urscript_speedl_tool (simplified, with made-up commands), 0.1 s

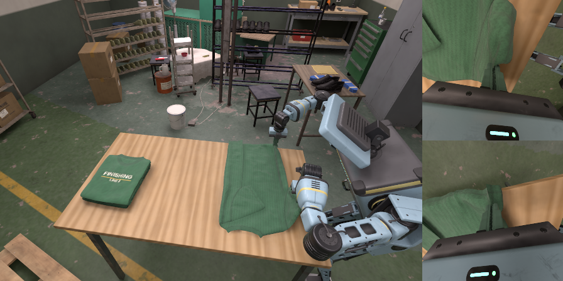R 439 994 1132, 0 100 -1, 99 0 -14, 3. L 443 943 650, 1 100 -1, 99 -1 -14, 3. Base. Camera 1045, 1 65 76, 100 -1 0

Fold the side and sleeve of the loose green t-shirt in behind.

right: speedl(in_tool([0.002, -0.040, -0.032, 0.00, 0.00, 0.00]), a=5)
right: rq_move(249)
left: speedl(in_tool([-0.001, -0.102, -0.073, 0.00, 0.00, 0.00]), a=5)
left: rq_move(255)
set_base([0.000, 0.000, 0.00])
